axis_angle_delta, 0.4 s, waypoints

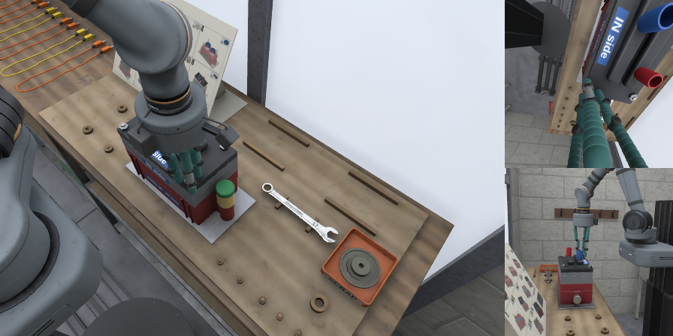R 350 -55 1041, 0 0 -100, 48 88 0, 27. Base. Camera 155 -365 1560, 46 37 -81, 65 -76 2

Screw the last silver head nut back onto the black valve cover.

position: 0.0 0.0 0.3; rotation: -0.01 0.00 1.00 53.4; gripper: 2.7
base: 0.0 0.0 0.0
